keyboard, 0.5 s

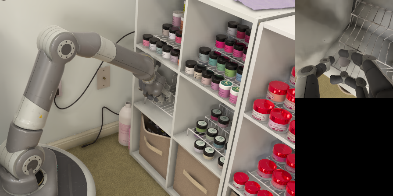R 98 867 1483, 28 79 55, 89 0 -46, 56, tips 0 -40 176, 30 -6 165, 0 39 178, -30 -23 136. Camera 1247, 3 51 86, 100 -6 0

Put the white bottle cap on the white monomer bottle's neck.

> x30 thumb 0 16 0 middle 0 -17 0
